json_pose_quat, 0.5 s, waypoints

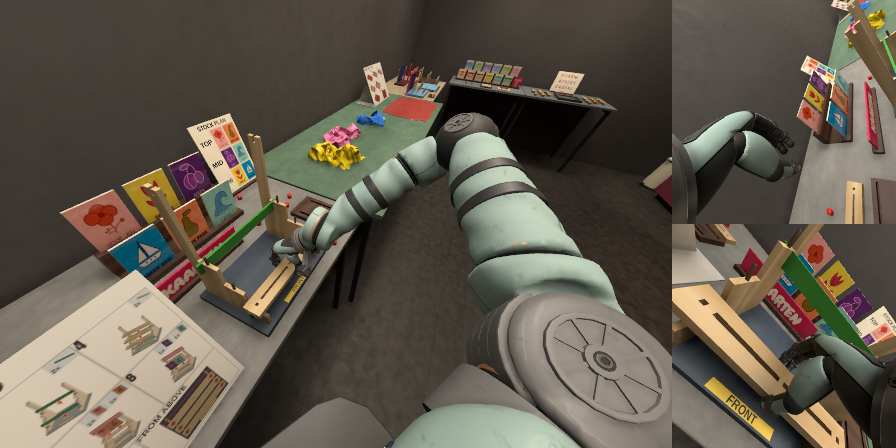R 480 -156 83, 0 0 -100, 84 54 1, 42, tips 12 9 104, 20 63 105, 5 63 105. L 451 323 359, 26 -5 -96, -93 25 -26, 18, tips 13 -24 105, 20 -54 105, 6 -54 105. Base. Head -33 38. Camera 126 -47 583, 59 -43 -69, -54 -84 6
{"right": {"position": [0.480, -0.156, 0.083], "rotation": [0.001, 0.482, 0.876, 0.003], "gripper": 0.042, "thumb": [0.012, 0.009, 0.104], "index": [0.020, 0.063, 0.105], "middle": [0.005, 0.063, 0.105]}, "left": {"position": [0.451, 0.323, 0.359], "rotation": [0.089, -0.604, 0.786, -0.099], "gripper": 0.018, "thumb": [0.013, -0.024, 0.105], "index": [0.020, -0.054, 0.105], "middle": [0.006, -0.054, 0.105]}, "base": [0.000, 0.000, 0.000], "head": [-0.575, 0.660]}

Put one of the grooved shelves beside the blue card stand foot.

{"right": {"position": [0.480, -0.156, 0.070], "rotation": [0.002, 0.482, 0.876, 0.002], "gripper": 0.027, "thumb": [0.012, 0.020, 0.103], "index": [0.020, 0.058, 0.105], "middle": [0.005, 0.058, 0.104]}, "left": {"position": [0.451, 0.324, 0.359], "middle": [0.006, -0.055, 0.105]}, "base": [0.000, 0.000, -0.001], "head": [-0.573, 0.660]}
